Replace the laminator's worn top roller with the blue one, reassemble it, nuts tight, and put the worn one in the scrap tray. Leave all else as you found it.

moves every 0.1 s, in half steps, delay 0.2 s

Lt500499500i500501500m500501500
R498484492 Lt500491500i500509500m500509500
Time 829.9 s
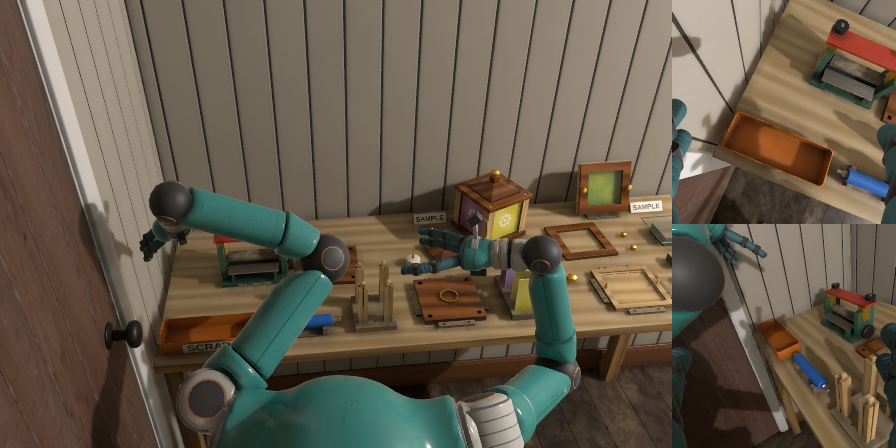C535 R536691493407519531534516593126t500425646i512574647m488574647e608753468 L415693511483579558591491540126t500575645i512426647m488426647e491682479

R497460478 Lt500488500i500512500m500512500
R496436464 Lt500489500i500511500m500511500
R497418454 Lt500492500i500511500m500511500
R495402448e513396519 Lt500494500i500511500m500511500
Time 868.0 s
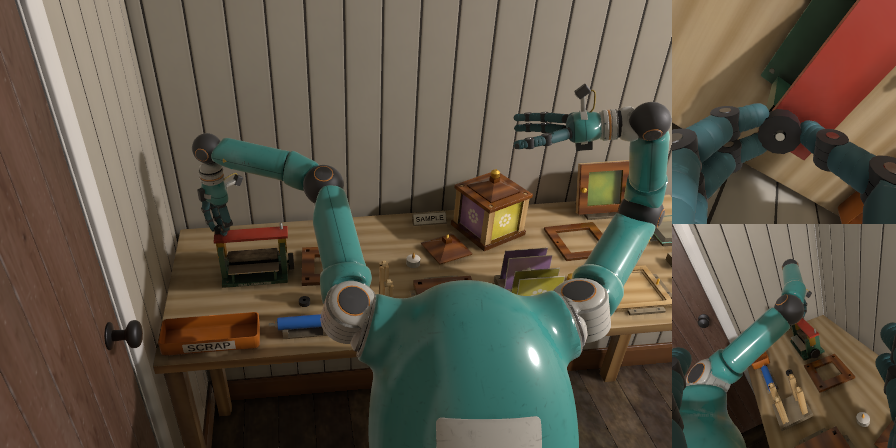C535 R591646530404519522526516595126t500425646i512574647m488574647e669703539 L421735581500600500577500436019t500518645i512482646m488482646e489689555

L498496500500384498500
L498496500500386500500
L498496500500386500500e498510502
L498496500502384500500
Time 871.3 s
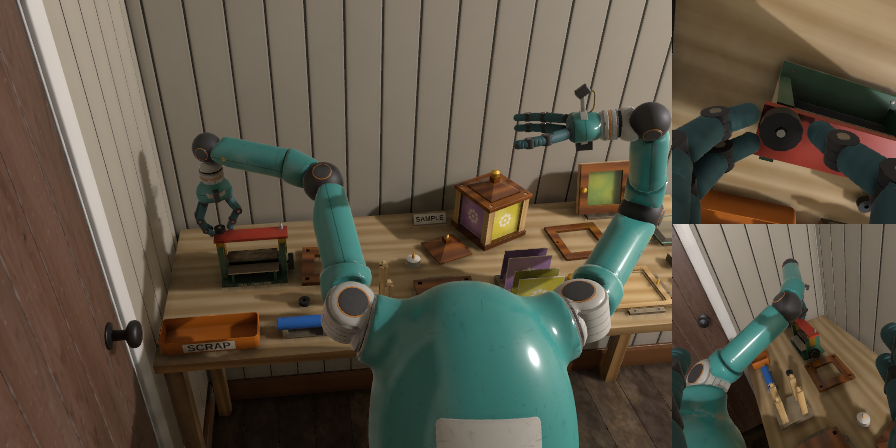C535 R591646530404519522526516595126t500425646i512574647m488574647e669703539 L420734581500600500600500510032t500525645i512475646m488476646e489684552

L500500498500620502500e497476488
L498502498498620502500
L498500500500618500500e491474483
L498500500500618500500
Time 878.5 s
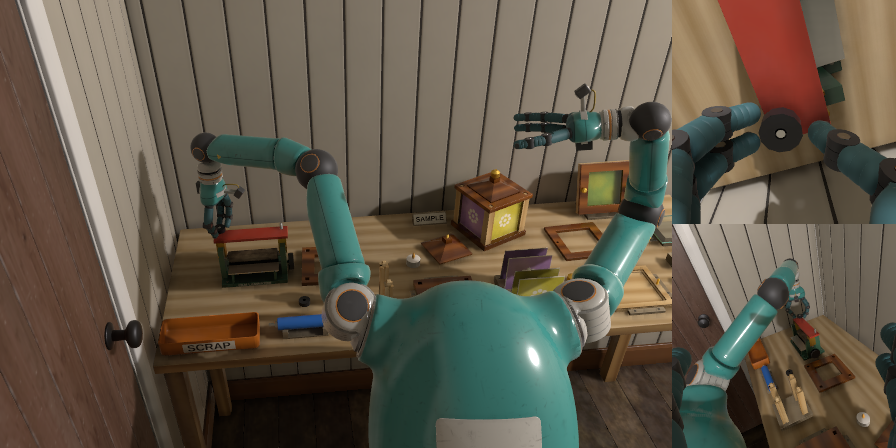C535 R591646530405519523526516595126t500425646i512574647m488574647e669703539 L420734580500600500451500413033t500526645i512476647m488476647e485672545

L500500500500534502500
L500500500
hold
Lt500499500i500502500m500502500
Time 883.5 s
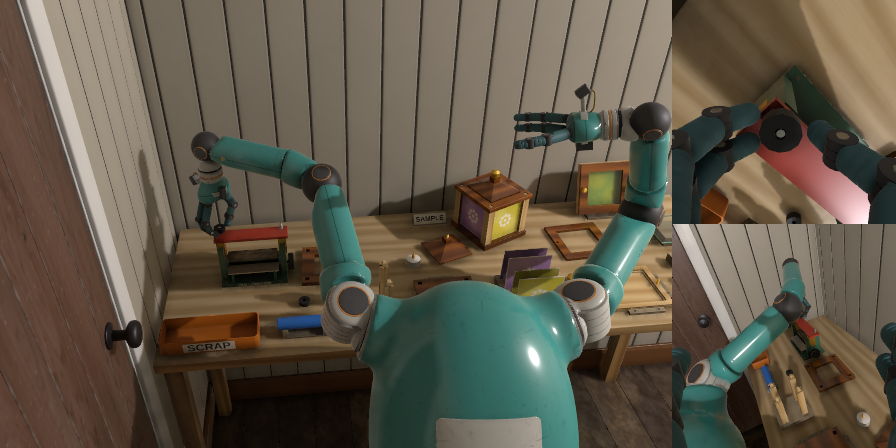C535 R591646530405519522526516595126t500425646i512574647m488574647e669703539 L420734581500600500582500557033t500525646i512476647m488476647e489685553

L500500498498614500500
L498500498500614500500
L498500498500616500500e497480490
L500500498500618500500
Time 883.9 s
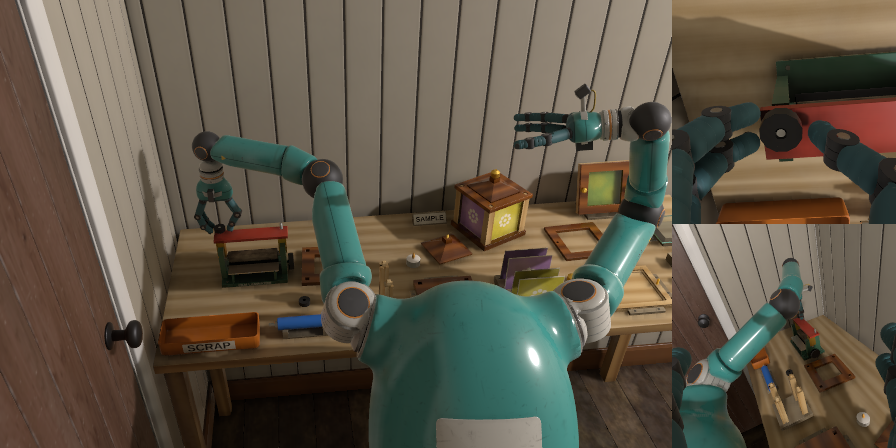C535 R591646530405519523526516595126t500425646i512574647m488574647e669703539 L420734581500600500597500474033t500526646i512476647m488476647e489682551

L500500498500620500500e495476486
L498502498500620500500
L496500500500618502500e491474483
L498500500500618502500
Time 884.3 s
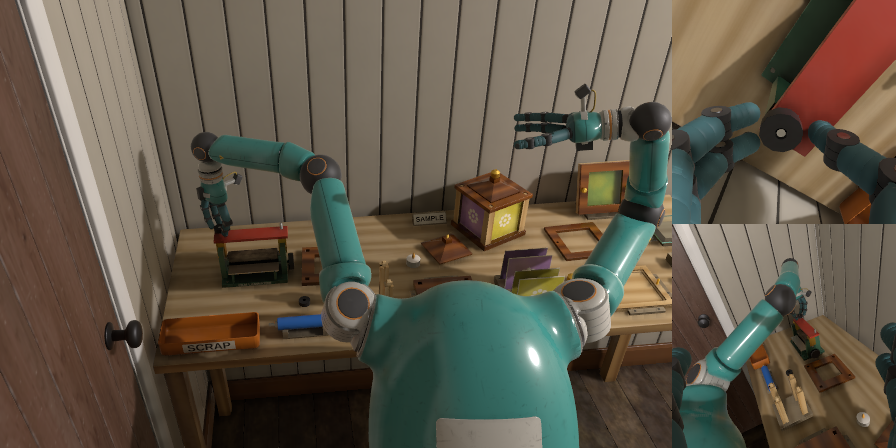C535 R591646530404519522526516595126t500425646i512574647m488574647e669703539 L420734580500600500541500409033t500526646i512476647m488476647e487677548

L500500500500620500500e487472479
L498500502500618500500
L498500502500614502500e494494496
L498500500500588502500
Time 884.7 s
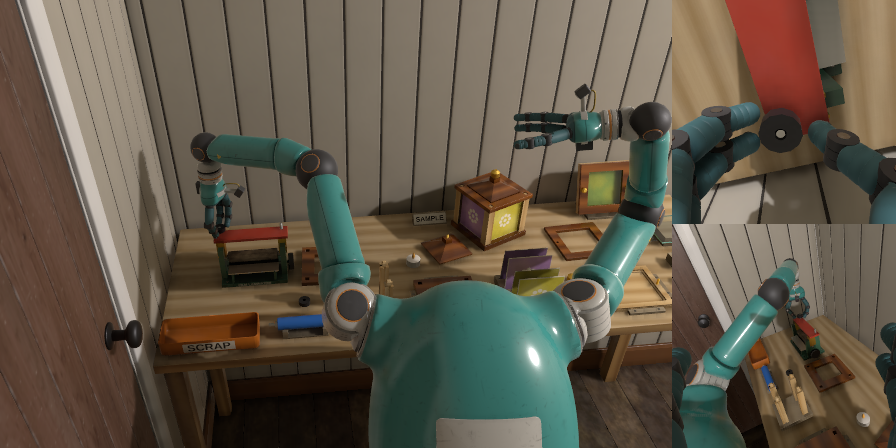C535 R591646530404519523526516595126t500425646i512574647m488574647e669703539 L420734580500600500455500411033t500526646i512476647m488476647e485671544

L500500502500544500500
hold
L500500500
hold
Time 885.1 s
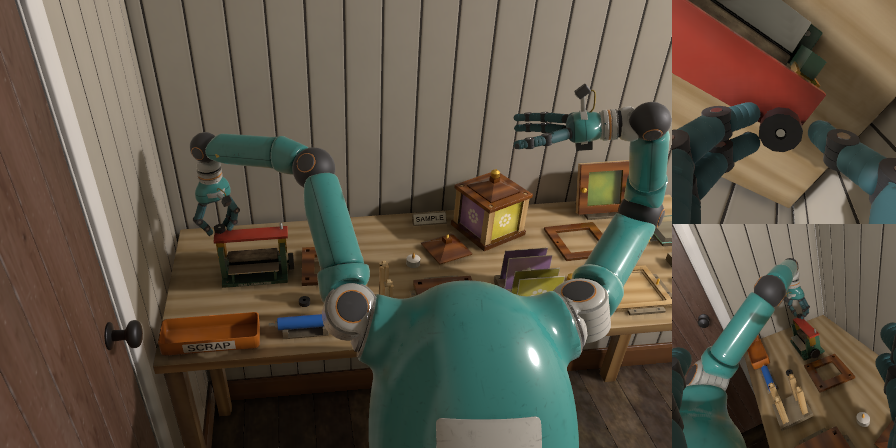C535 R591646530404519522526516595126t500425646i512574647m488574647e669703539 L419734581500600500417500444033t500526646i512476647m488476647e484671544

L500500500500498500500t500495500i500506500m500505500e506508506
L500500500500496500500e507512510
L500500500500488500500t500495500i500506500m500505500e509518515
L500500500500472500500t500495500i500505500m500505500
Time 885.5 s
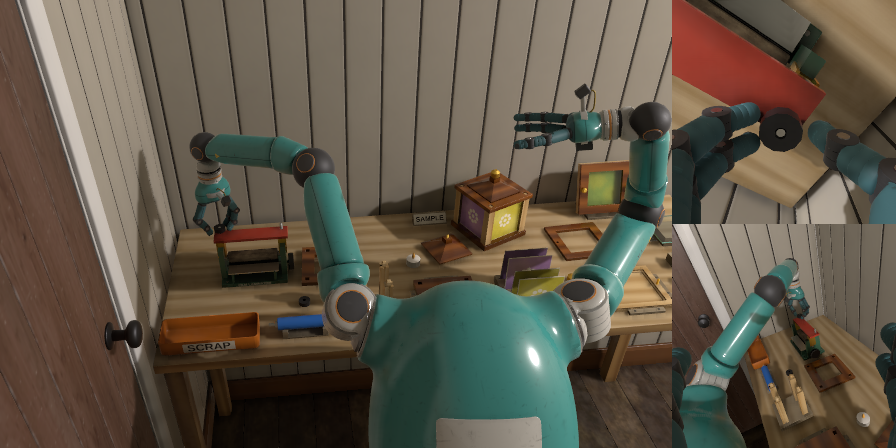C535 R591646530405519523526516595126t500425646i512574647m488574647e669703539 L419734581500600500417500444028t500523646i512478647m488478647e485673545

L500500500500446500500t500496499i500504499m500503499
L500498498500412500500t500490496i500509497m500509497
L502500498500388500500t500483492i500513494m500514494e507522514
L502498500500382500500t500482492i500515494m500515494
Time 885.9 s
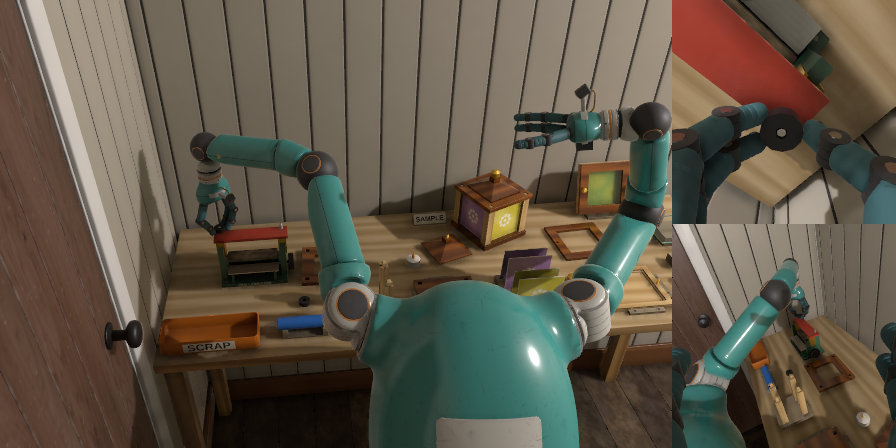C535 R591646530405519523526516595126t500425646i512574647m488574647e669703539 L420734581500600500432500427023t500520646i512481647m488480647e487675548

L502496500500382498500t500482492i500515494m500515494e503520510
L502496500500382498500m500515495
L502496500500380500500e505520510
L502496502500380500500e504512506
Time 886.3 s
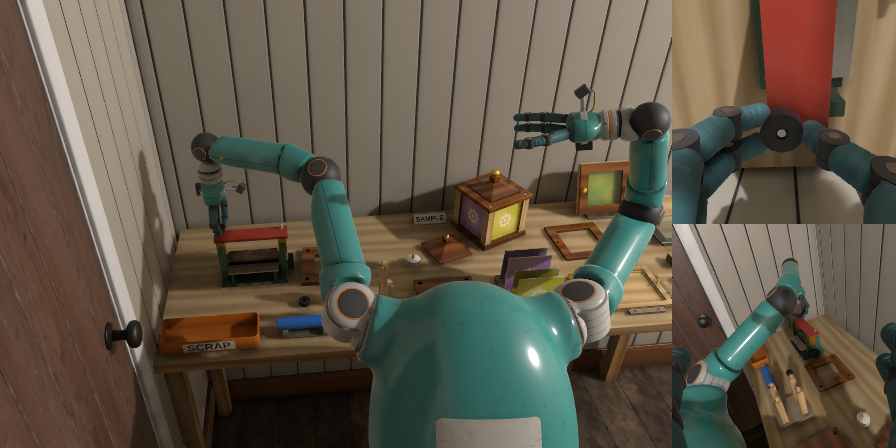C535 R590646530405519522526516595126t500425646i512574647m488574647e669703539 L420734580500600500521500402019t500519645i512483646m488482646e488682551

L502496502500382500500e500508504
L500496502500382500500
L500496502502380500500e500516508
L500496502502380500500
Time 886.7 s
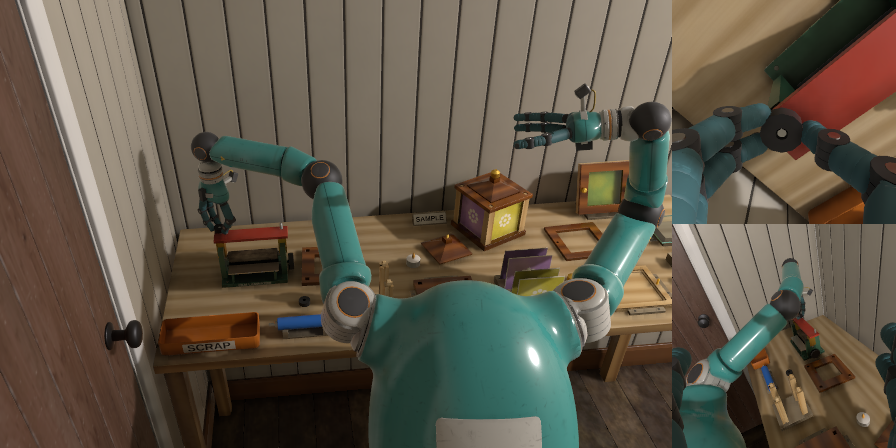C535 R591646530405519523526516595126t500425646i512574647m488574647e669703539 L420734581500600500589500455019t500519645i512483646m488482646e489685553

L500494502502380500500e498514506
L500494504500382500500
L500494504500382498500e492512504
L498494504502380498500
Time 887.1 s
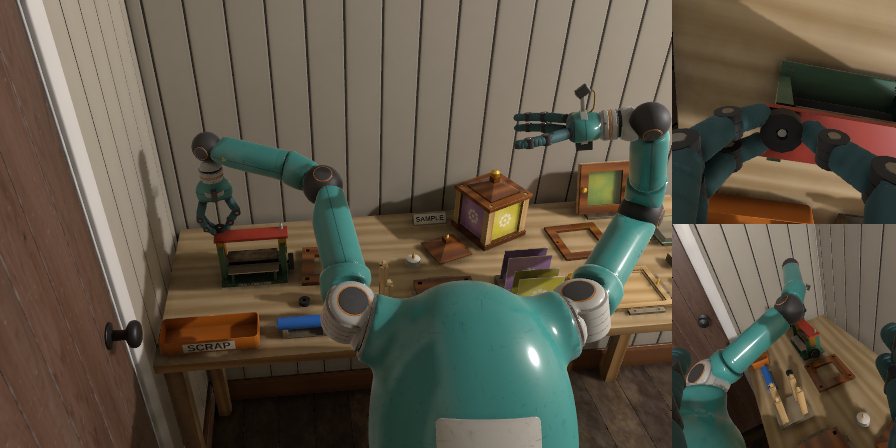C535 R590646530405519522526516595126t500425646i512574647m488574647e669703539 L420734581500600500591500541019t500519645i512483646m488482646e489690555

L498494502502380500500e496512504
L498494502500382500500
L498496502500382500500e496508502
L496500502500380500500
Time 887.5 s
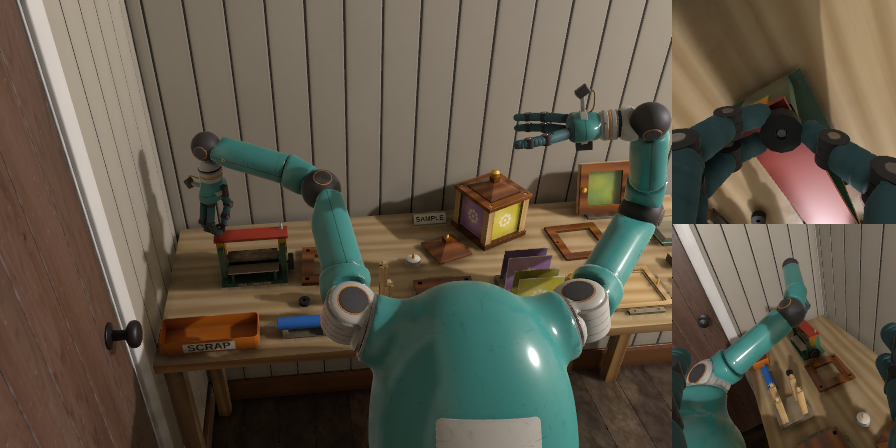C535 R591646530405519523526516595126t500425646i512574647m488574647e669703539 L420734581500600500536500593019t500519645i512483646m488482646e488692555

L498498500502380500500e496510504
L498498500502380498500
L498496500500408498500e496498498
L498494500500456500500
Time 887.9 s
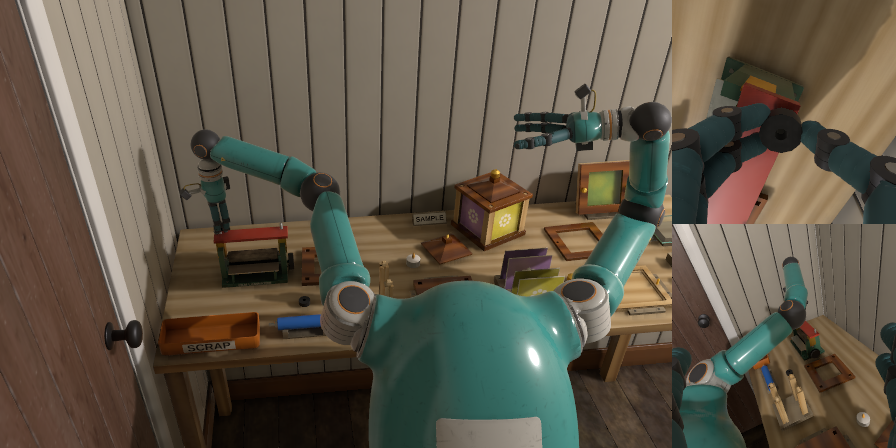C535 R591646530405519523526516595126t500425646i512574647m488574647e669703539 L420733581500600500441500581019t500519645i512483646m488482646e487695556

L498494500500488500500
hold
hold
L500484500500518502500t500484494i500513496m500514495
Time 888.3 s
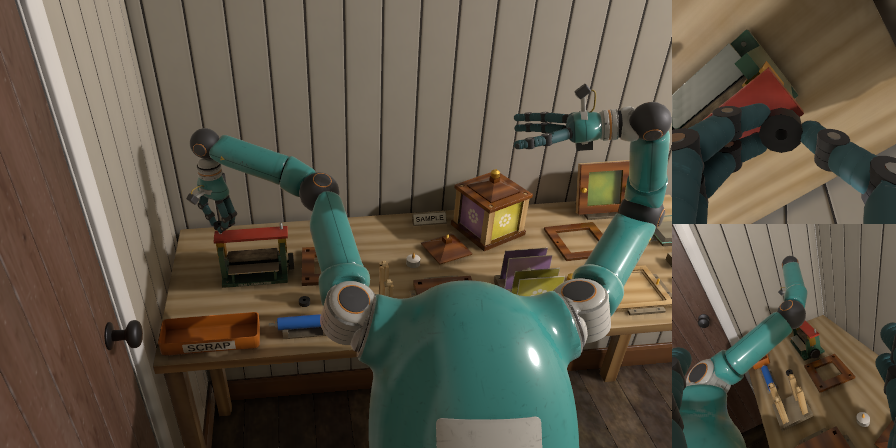C535 R591646530404519523526516595126t500425646i512574647m488574647e669703539 L420732581500600500419500559019t500518645i512483646m488482646e486694556

L500470502500536502500t500486495i500512496m500512496e497462488
L499466510500552500500t500487496i500510497m500511496e491456481
L501470522500564500500t500492498i500506498m500507498e485472485
L503486548500580500500t500492498e477492489
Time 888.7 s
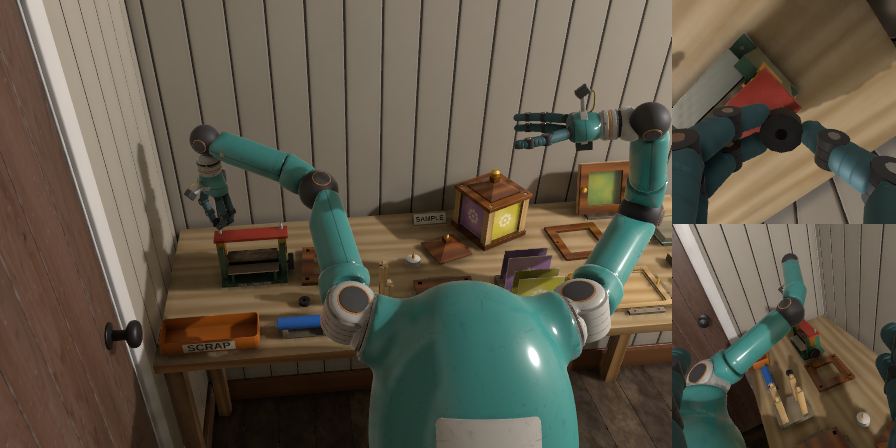C535 R591646530404519522526516595126t500425646i512574647m488574647e669703539 L420728582500600500430500572020t500519645i512483646m488482646e485688553

L506506568500594500500t500492497i500505498m500506498e466500490
L506530564500600500500
L505550552502602500500t500491496i500506498m500507497
L504570536502602500500t500490496i500507498m500508497
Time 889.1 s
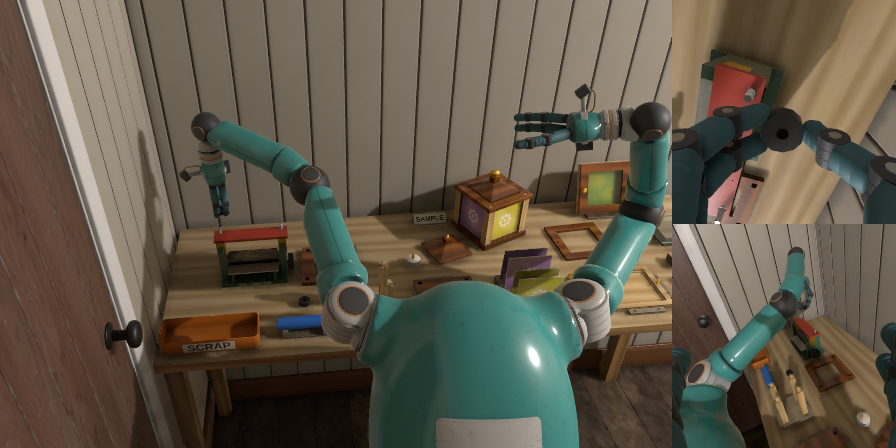C535 R591646530405519523526516595126t500425646i512574647m488574647e669703539 L420726591500600500477500597021t500520646i512483646m488482646e480687552

L503582524500602502500i500508498e511536517
L503588518500602502500
L503588514500602500500
L501584512500598500500t500491497
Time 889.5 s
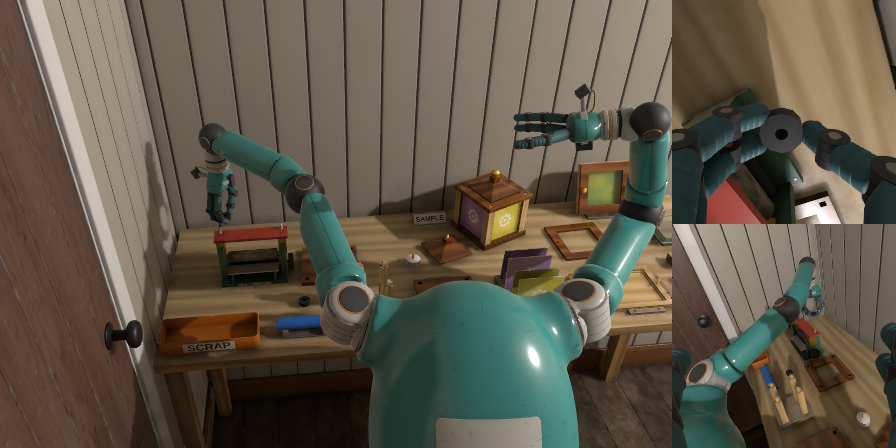C535 R591646530405519523526516595126t500425646i512574647m488574647e669703539 L421742600500600500559500581020t500519645i512482647m488481646e480697555

L499576512500588500500
L500560508500570500500
L500542502502550500500
L500528500502526500500
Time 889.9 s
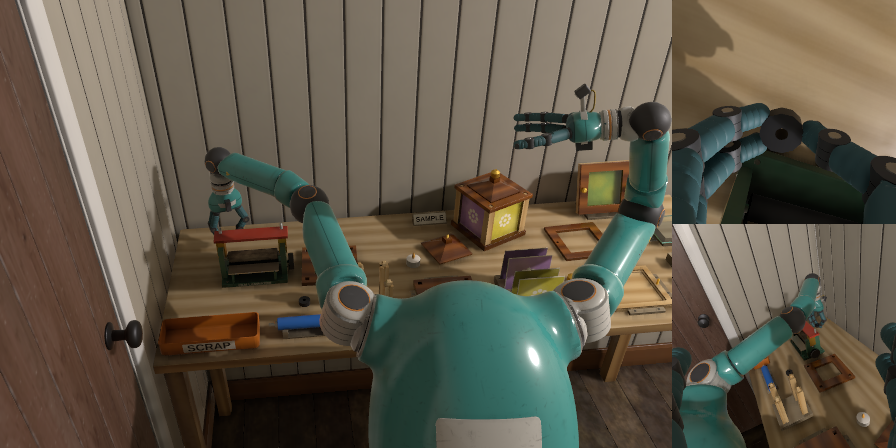C535 R591646530405519523526516595126t500425646i512574647m488574647e669703539 L422758602500600500595500531020t500519645i512482647m488481646e480704557

L500520500500510502500
hold
hold
L500500500
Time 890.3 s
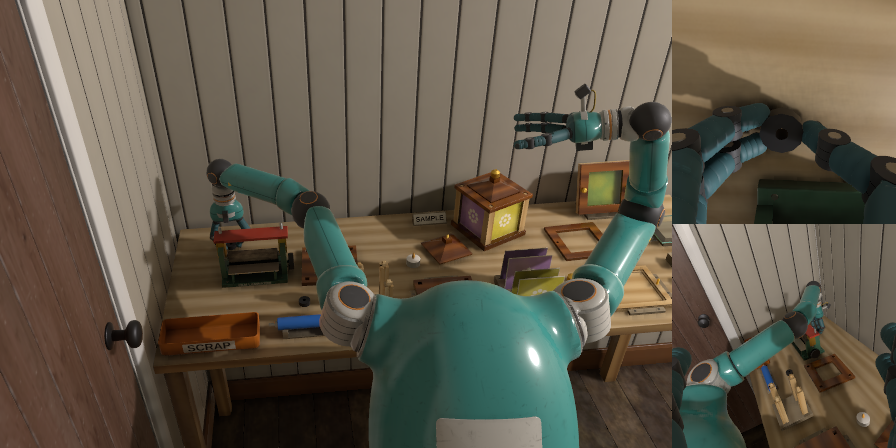C535 R591646530405519523526516595126t500425646i512574647m488574647e669703539 L422766603500600500600500508020t500519645i512482647m488481646e481708558

L500500500
Lt500493498i500505498m500506498
L500498500t500498499i500502499m500502499
Lt500501500i500499500m500499500
L500496500t500502500i500498500m500498500
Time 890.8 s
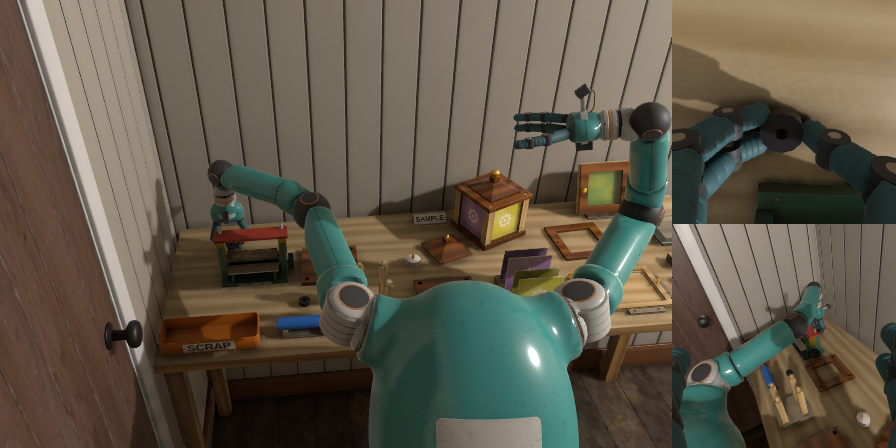C535 R591646530405519523526516595126t500425646i512574647m488574647e669703539 L422766603500600500600500508021t500520645i512482647m488481646e482708558

L500494500500502500500t500503500i500497500m500497500
L500480500500512500500t500504500i500496500m500496500
L500462498500526500500t500512500i500487500m500488500
L502438496500542500500t500519500i500480500m500481500e494456492
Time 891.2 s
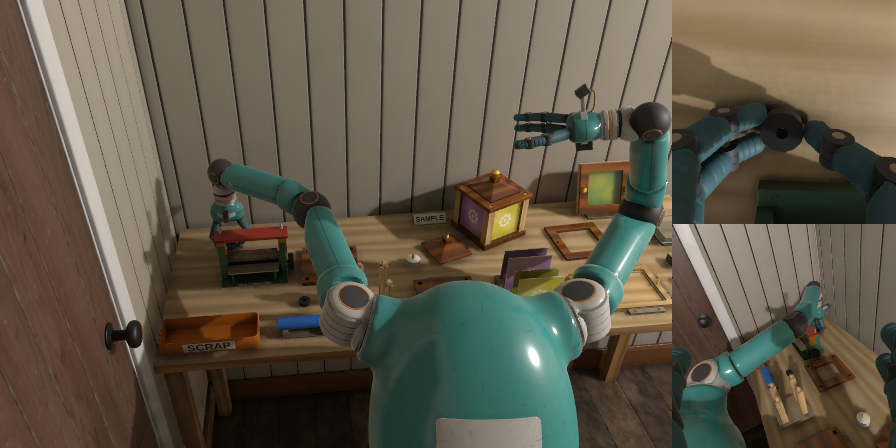C535 R591646530405519522526516595126t500425646i512574647m488574647e669703539 L422764603500600500600500504028t500523645i512479647m488478646e481707558

L506420492500558500500t500524500i500475500m500475500
L511402487500570500500t500521500i500478500m500478500
L513394481500576500500
L517398475500580500500
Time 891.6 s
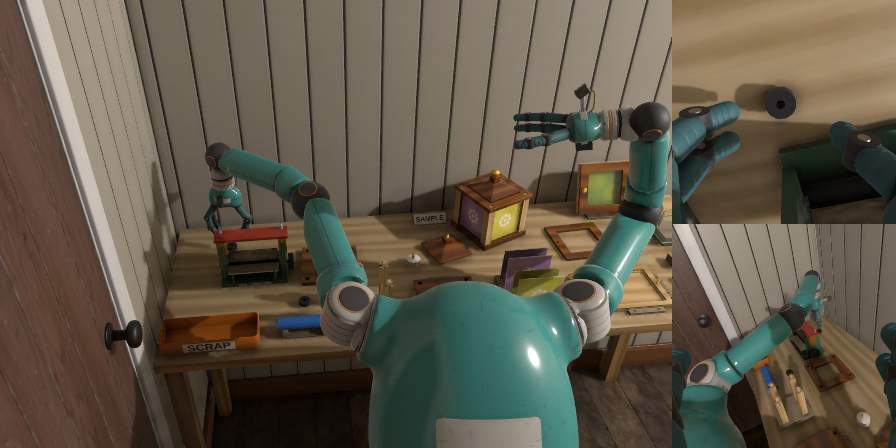C535 R591646530405519522526516595126t500425646i512574647m488574647e669703539 L423747601500600500593500464077t500548646i512454647m488454647e482697556

L526410467500582500500e529438484
L539438452500582502500e563442489
L550468437500580502500e587450491
L554490433500570502500
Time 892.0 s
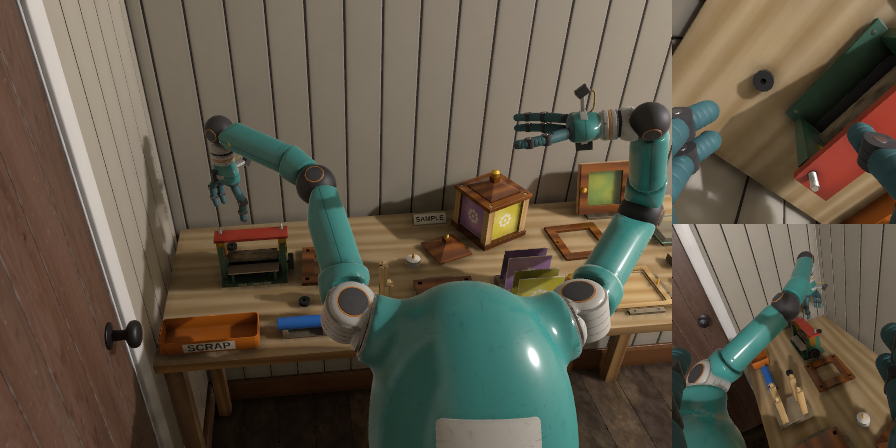C535 R590646530405519522526516595126t500425646i512574647m488574647e669703539 L428728594500600502556501417089t500553646i512448647m488447647e490684552

L550502437500560502500
L537506452500544502500
L524504469500530500500
L511502485
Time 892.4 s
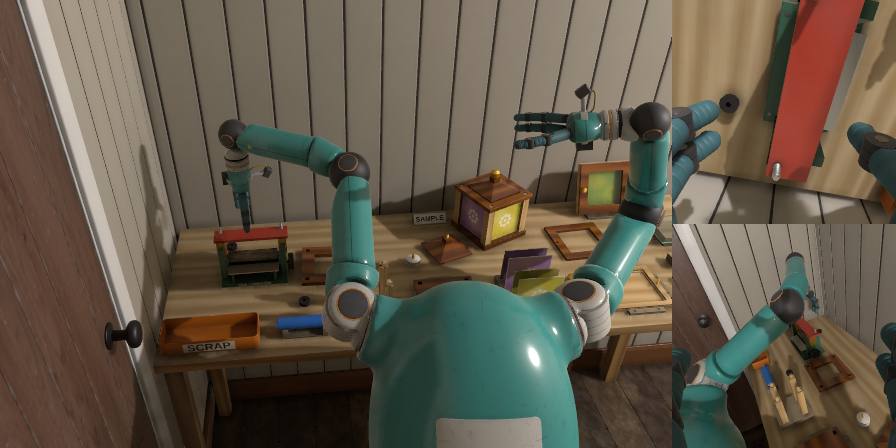C535 R591646530404519522526516595126t500425646i512574647m488574647e669703539 L438727582500600503518503402089t500554646i512448647m488447647e504678550

L504502494498504500500
hold
hold
L500518502t500495500i500502500m500503500
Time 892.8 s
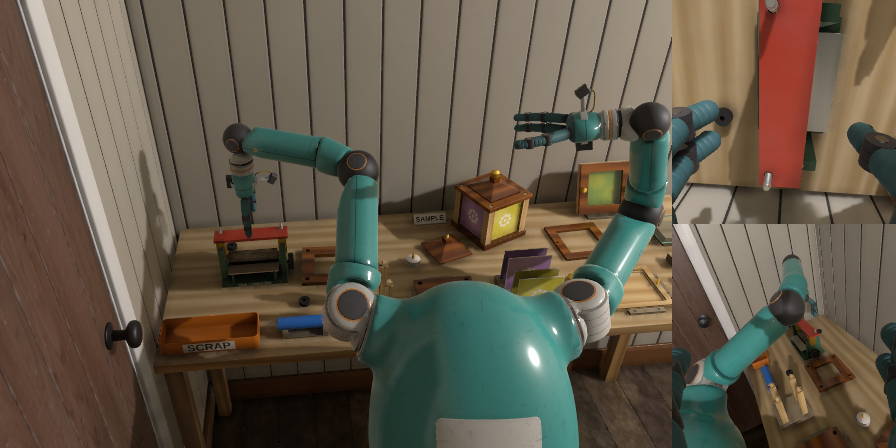C535 R591646530404519522526516595126t500425646i512574647m488574647e669703539 L440727579500600503508503400089t500554646i512448647m488447647e509677549

L500536502t500487500i500511500m500512500
L500544502m500512500e504512506
L500542502i500511500m500512500
L500532500t500496500i500511500m500512500
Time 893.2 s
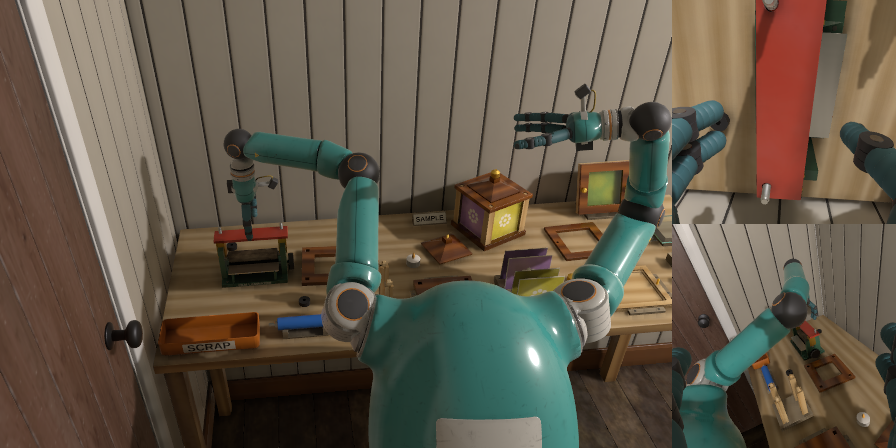C535 R591646530405519523526516595126t500425646i512574647m488574647e669703539 L440734579500600502508502400071t500544646i512455647m488456647e510679551

L500522500t500497500i500512500m500512500
L500510500t500493500i500512500m500512500
Lt500488500i500506500m500505500
Lt500488500i500506500m500501500
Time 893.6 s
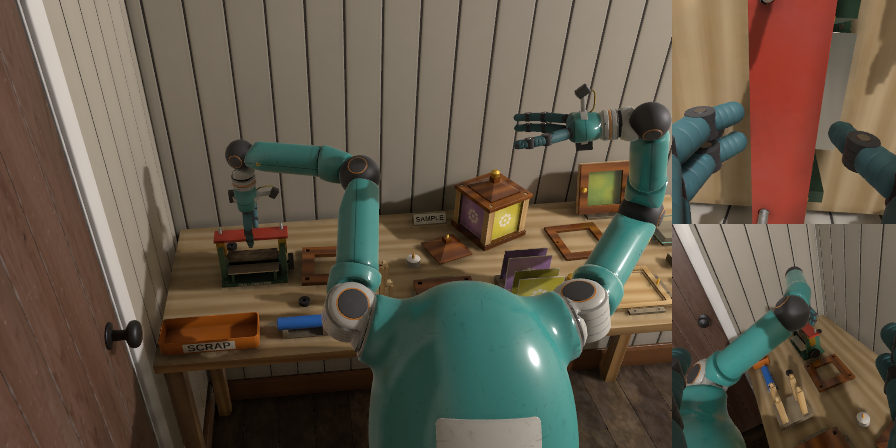C535 R591646530405519523526516595126t500425646i512574647m488574647e669703539 L440739579500600502508502400055t500539646i512467647m488468647e510681551

Lt500495498i500506498m500506498
L500496500t500487495i500515495m500516496
L500480500t500477491i500523492m500523493
L500458498t500474490
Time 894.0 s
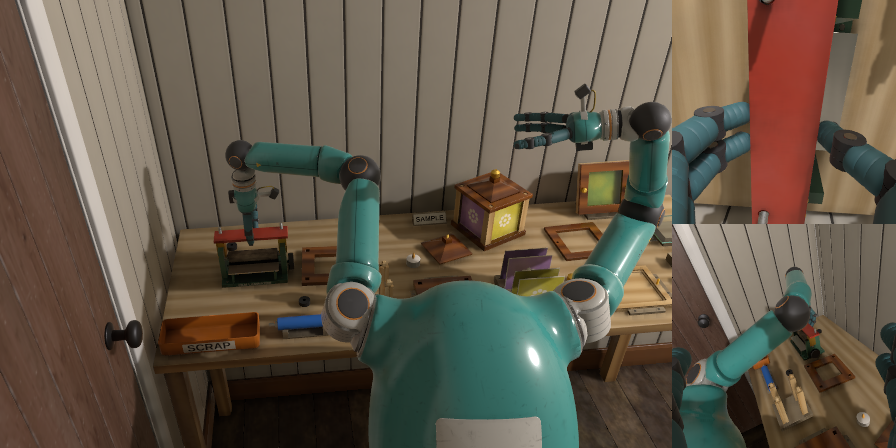C535 R591646530405519523526516595126t500425646i512574647m488574647e669703539 L440739579500600502508502400042t500531645i512472646m488472646e510681552

L500442498
L500436498t500471490i500523493m500524493
L500432494t500472490
L499434488m500523493e489466481
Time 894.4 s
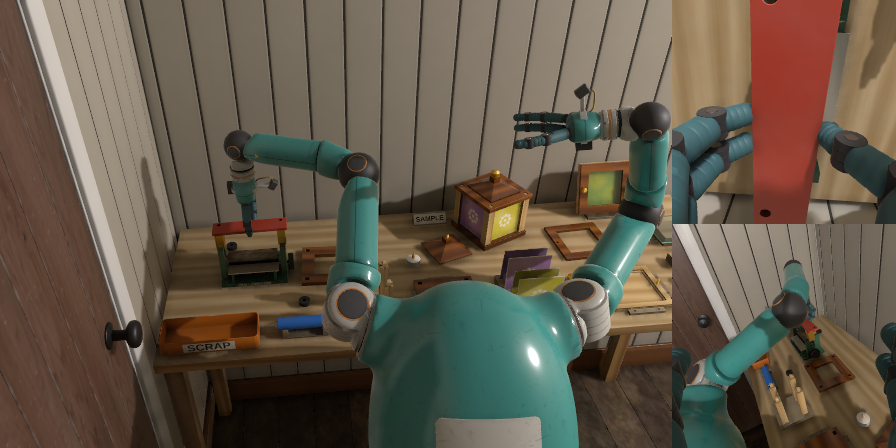C535 R591646530405519522526516595126t500425646i512574647m488574647e669703539 L440729579500600502508502400040t500530645i512474646m488473646e509677550

L496458470t500474491i500522493e499472482
L495488452e511482487
L492526433t500476492i500520494m500521493e516508503
L488556419e515526515
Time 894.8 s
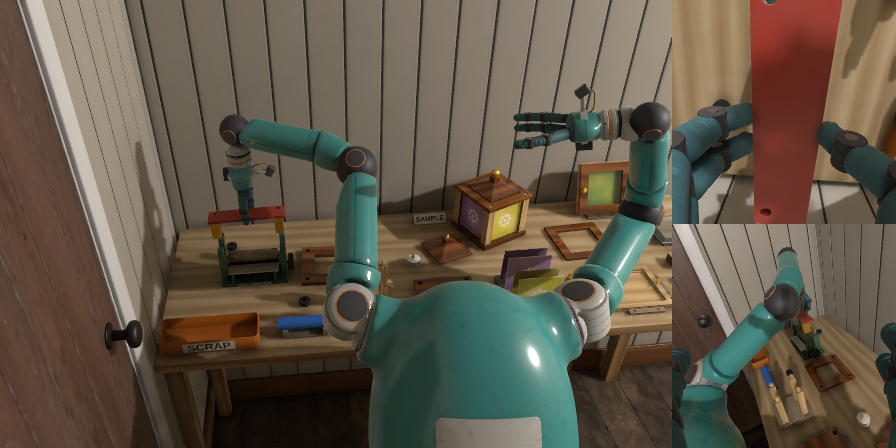C535 R591646530404519522526516595126t500425646i512574647m488574647e669703539 L439720574500600502508502400040t500530645i512474646m488474647e508673547

L487576415
L491582417
L492586423m500520494
L492584431t500477493
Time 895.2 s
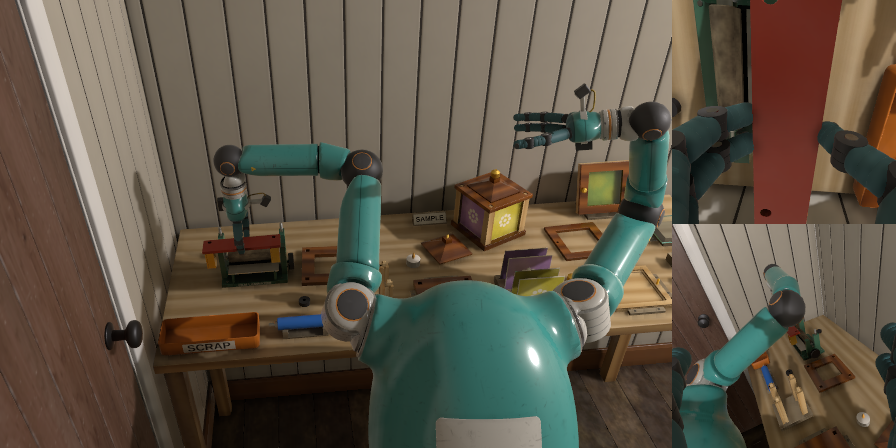C535 R590646530405519522526516595126t500425646i512574647m488574647e669703539 L437736555500600503508503400040t500531645i512474646m488474647e511677549

L493572452
L495556474e487516509
L499536490i500518495m500519494e492510506
L500520496e496508504
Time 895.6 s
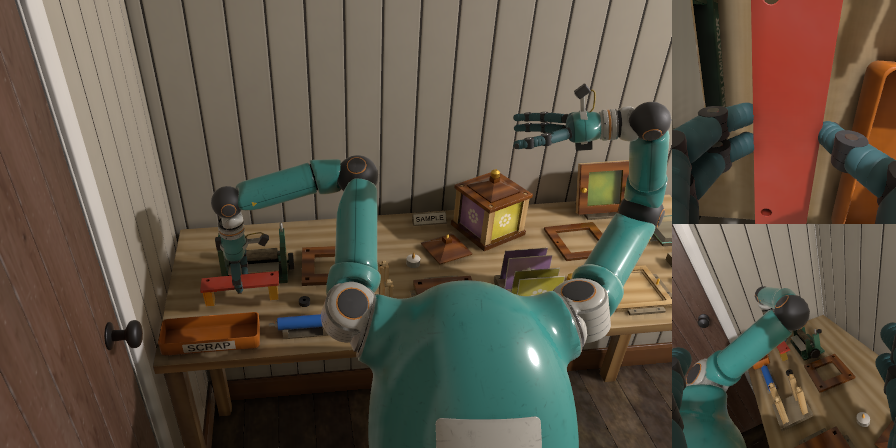C535 R590646530405519522526516595126t500425646i512574647m488574647e669703539 L435751545500600503508503400040t500531645i512474646m488474647e509681552

L500508500e500504502
hold
Lt500478493m500518494
Li500517495
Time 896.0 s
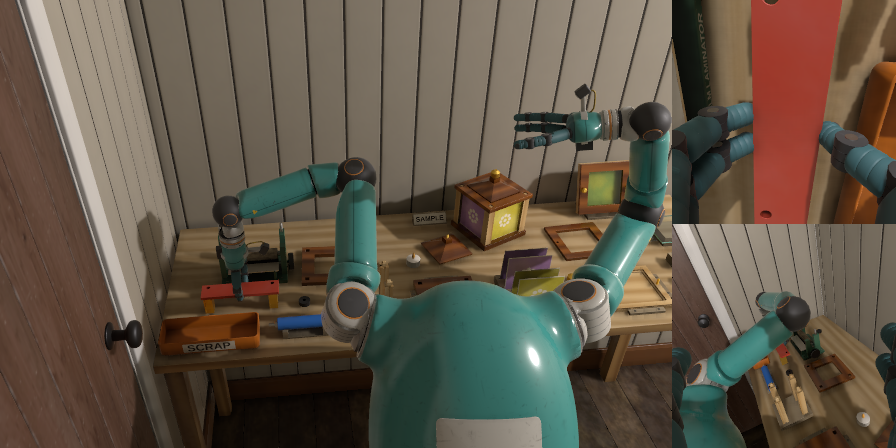C535 R591646530405519523526516595126t500425646i512574647m488574647e669703539 L435755544500600503508503400040t500531645i512474647m488474647e508683553

L500504498t500483495i500513496m500514496
L500502498t500494499i500505499m500505499
Lt500501500i500499500m500499500
L500500500t500502500i500498500m500498500
L500496500t500503500i500497500m500497500
L500480502t500504500i500496500m500496500
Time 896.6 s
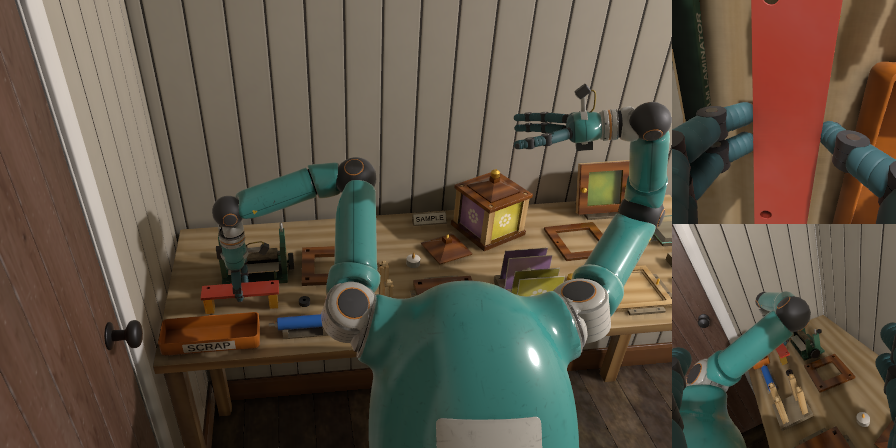C535 R591646530405519523526516595126t500425646i512574647m488574647e669703539 L435755544500600502508502400043t500533645i512472647m488472647e508683553

L502464506502500500500t500512500i500487500m500487500
L507458522508500500500t500513500i500484500m500484500
L510460543514500501500t500509500
L514464569520500501500
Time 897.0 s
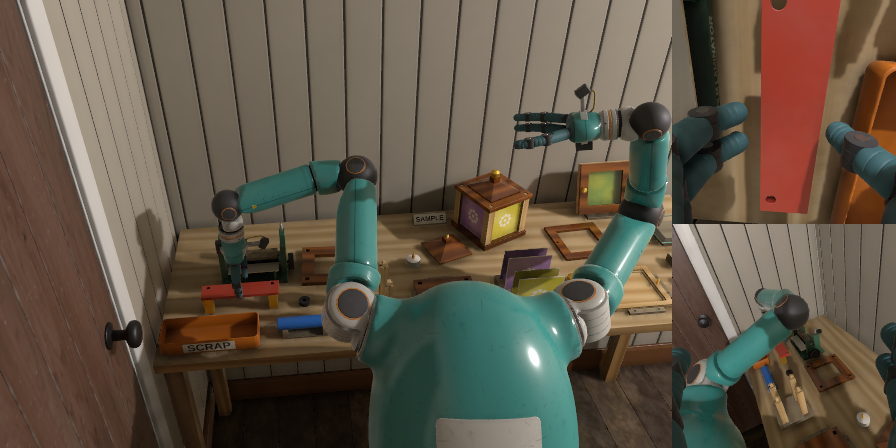C535 R591646530405519523526516595126t500425646i512574647m488574647e669703539 L436749546500600505508505400065t500543645i512461647m488461647e509680551

L517470585526500501500e526494493
L517476583526500501500e528510502
L516480573524500503500e522514503
L511488553518500501500e514504499
